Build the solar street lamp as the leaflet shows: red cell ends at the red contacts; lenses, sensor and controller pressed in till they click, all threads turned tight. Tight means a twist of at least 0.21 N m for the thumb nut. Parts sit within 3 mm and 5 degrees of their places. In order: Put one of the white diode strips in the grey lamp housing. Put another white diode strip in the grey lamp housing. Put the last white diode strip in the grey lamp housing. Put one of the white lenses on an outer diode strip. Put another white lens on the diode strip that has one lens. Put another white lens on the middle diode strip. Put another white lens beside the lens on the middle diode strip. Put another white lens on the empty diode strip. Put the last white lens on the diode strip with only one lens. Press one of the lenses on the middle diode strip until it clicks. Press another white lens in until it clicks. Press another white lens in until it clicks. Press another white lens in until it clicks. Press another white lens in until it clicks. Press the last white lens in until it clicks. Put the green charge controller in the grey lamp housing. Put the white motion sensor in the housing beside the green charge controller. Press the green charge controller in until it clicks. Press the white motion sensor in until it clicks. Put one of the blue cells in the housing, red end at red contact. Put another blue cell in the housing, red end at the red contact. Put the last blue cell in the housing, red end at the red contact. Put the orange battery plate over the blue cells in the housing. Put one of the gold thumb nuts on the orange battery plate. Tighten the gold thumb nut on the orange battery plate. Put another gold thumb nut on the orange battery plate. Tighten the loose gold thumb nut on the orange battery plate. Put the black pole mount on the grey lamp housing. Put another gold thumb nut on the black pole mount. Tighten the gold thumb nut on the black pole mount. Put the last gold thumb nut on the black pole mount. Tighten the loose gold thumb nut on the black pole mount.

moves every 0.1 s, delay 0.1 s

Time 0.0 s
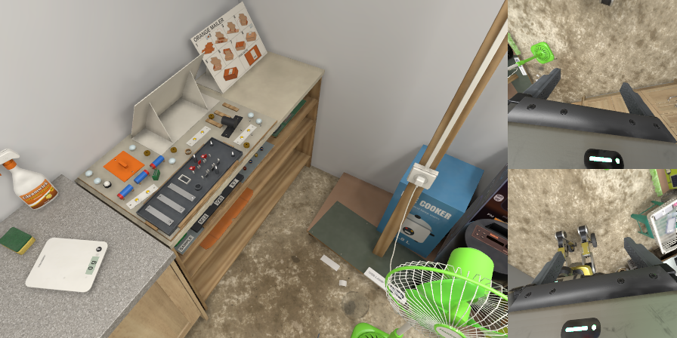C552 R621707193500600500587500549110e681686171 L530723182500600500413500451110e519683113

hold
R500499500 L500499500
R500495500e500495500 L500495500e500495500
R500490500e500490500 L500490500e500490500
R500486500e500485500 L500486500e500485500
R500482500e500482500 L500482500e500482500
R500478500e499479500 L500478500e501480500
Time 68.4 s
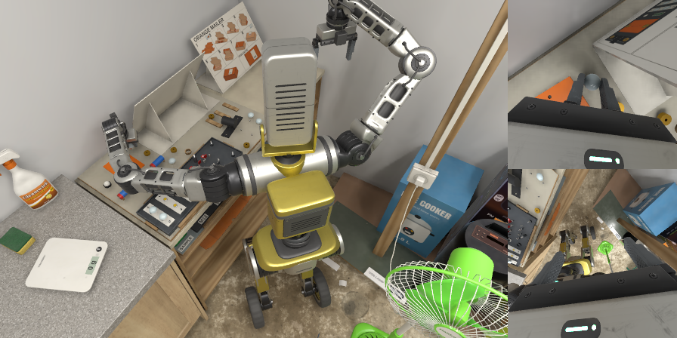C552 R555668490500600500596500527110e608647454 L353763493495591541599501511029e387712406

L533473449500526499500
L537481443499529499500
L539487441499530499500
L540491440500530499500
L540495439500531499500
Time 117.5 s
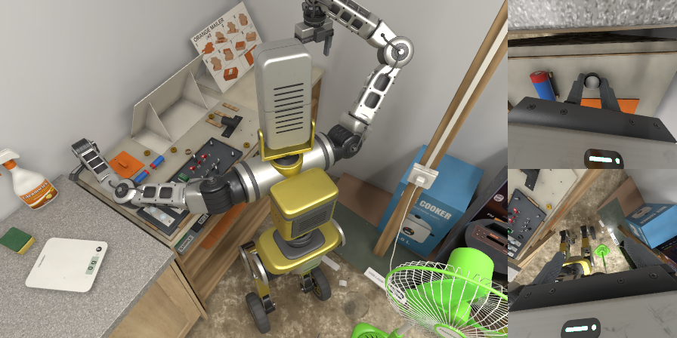C552 R539668495500600500590500543110e596648468 L337767446500600500436500577028e389715395

L535474495500517500500
L548477494500523500500
L557482493500527499500
L563487492500530499500
L566490491500531499500
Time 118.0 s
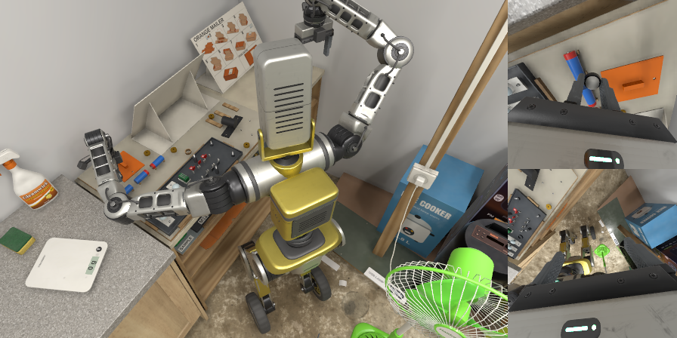C552 R539668495500600500590500543110e596648468 L360755444499600500469499595028e388713376

L566493491499532499500
L566496492499532499500
L566498492500532499500
L567500492500532499500e500497498
L566503492499531499500
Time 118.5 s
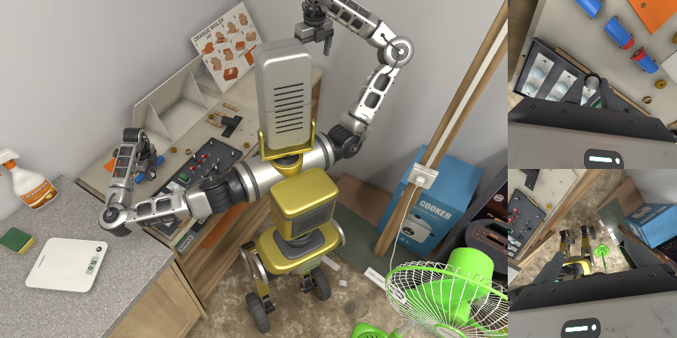C552 R539668495500600500590500543110e596647468 L395752441498600501528500596028e388710370

L566505492499531499500
L561509493500530499500
L554513494500526499500
L538515496500518499500
L520514498500509499500
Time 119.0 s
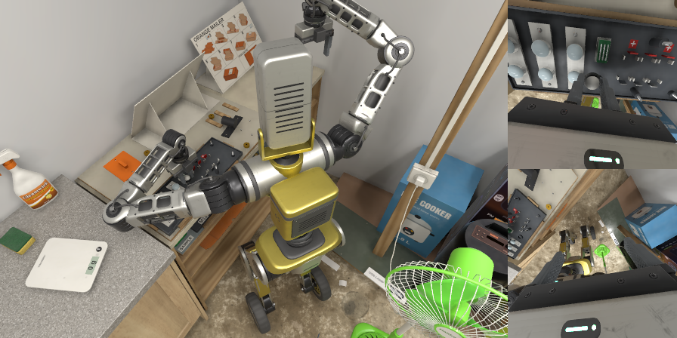C552 R539668495500600500590500543110e597647469 L428757438499600501574500568028e388717379

L507511499500503499500
L501508500
L500504500
L500502500500500500500
hold
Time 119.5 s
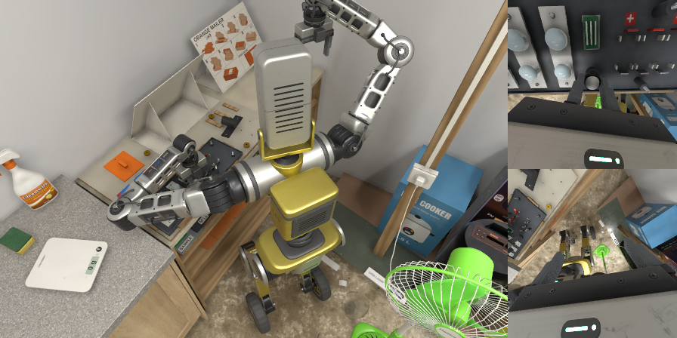C552 R539668495500600500590500543110e597647469 L430761438500600501575500566028e388718379

hold
hold
L500504501
L500508501
L500511500
L500512500
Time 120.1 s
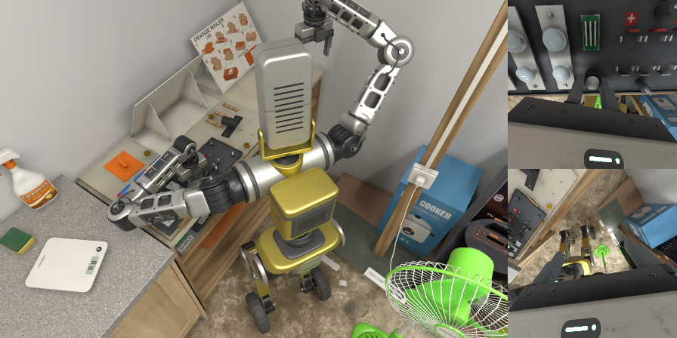C552 R539668495500600500590500543110e597647469 L430763438500600501575500566028e389719379

L500509500
hold
hold
L500502500500500500510
L500501500500500500507
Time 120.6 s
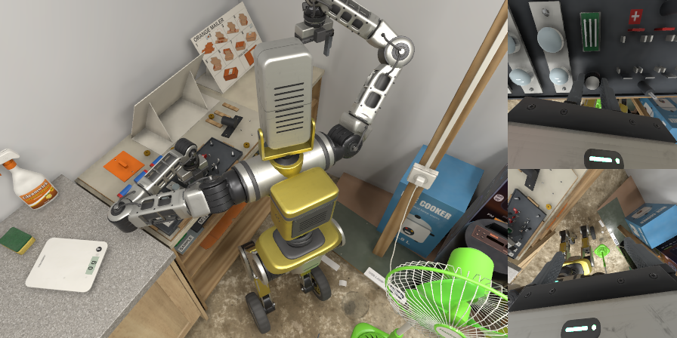C552 R539668495500600500590500543110e597647469 L430765438500600500575500566031e389720379

L500499501
L500496500
L499491500
L499487500
L500486500
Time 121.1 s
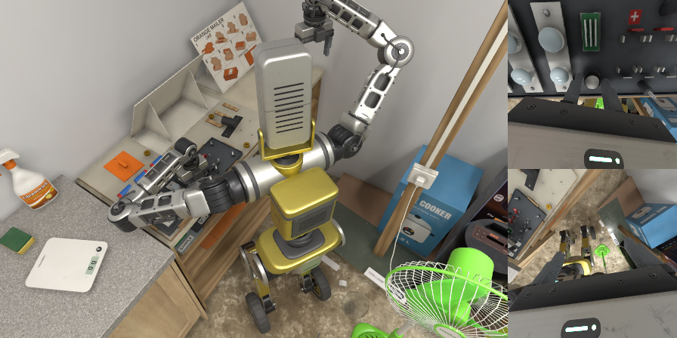C552 R539668495500600500590500543110e597647469 L430762438500600501575500566035e389719379

L501486500
L500491500
hold
hold
hold
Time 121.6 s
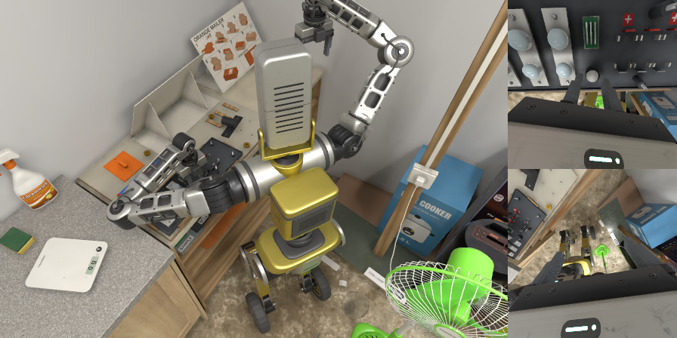C552 R539668495500600500590500543110e597647469 L430759438500600501575500566035e388718380

L499494502500500500465
L494489505
L481490514
L469496522
L468507523
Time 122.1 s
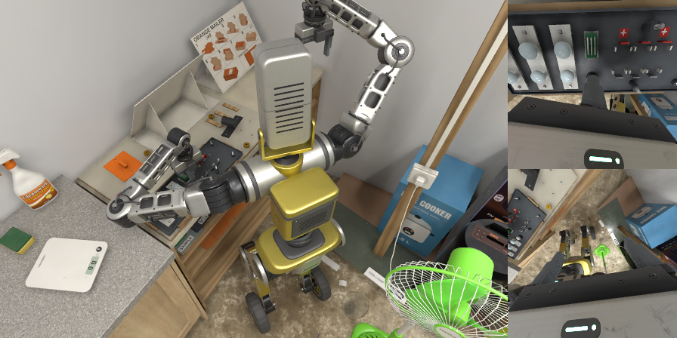C552 R539668495500600500590500543110e597647469 L422755443500600500575500566000e388717381

L475516519
L486517510
L496513503
L500507500
hold
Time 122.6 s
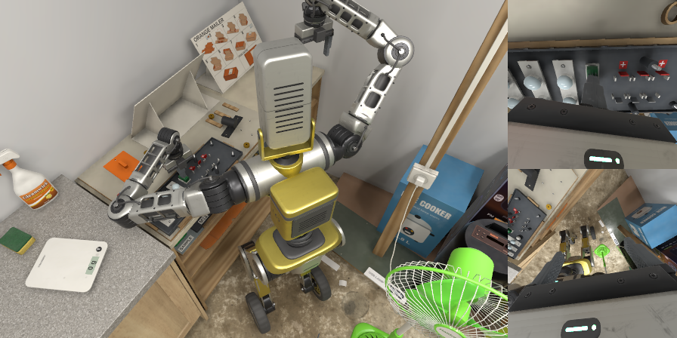C552 R539668495500600500590500543110e597647469 L415761448500600501576500566000e389718382

L500503500
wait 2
L500507500
L500510500
L500514500
L500517500
hold
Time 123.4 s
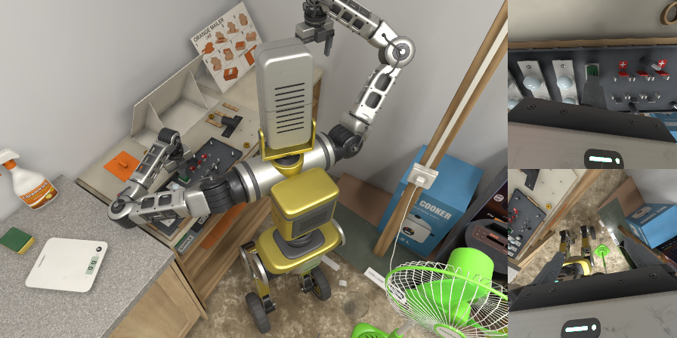C552 R539668494500600500590500543110e597647469 L415762448500600501576500565000e389719381

L500517500
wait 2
L500507500
L502498498
L511488492
L523482483
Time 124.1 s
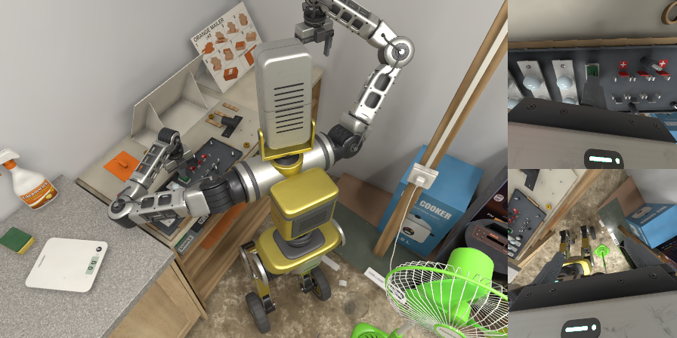C552 R539668495500600500590500543110e596648469 L415761448500600500575500566000e388718382

L532490476e499493496
L534502475
L522510484
L509513493
hold
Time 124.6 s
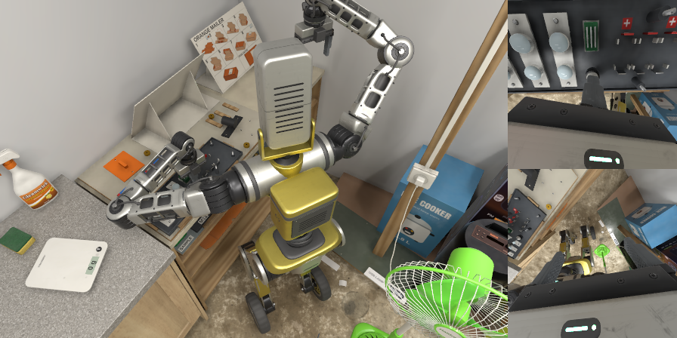C552 R539668495500600500590500543110e597647468 L430760438500600501575500566000e388718380

L500503500
hold
hold
L500507500
L500510500
L500514500
